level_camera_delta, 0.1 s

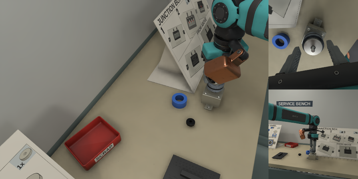R 214 457 478, 0 100 0, 100 0 8, 61. Camera 566, -8 71 70, 99 11 0

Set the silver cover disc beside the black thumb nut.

R500503500500500500500
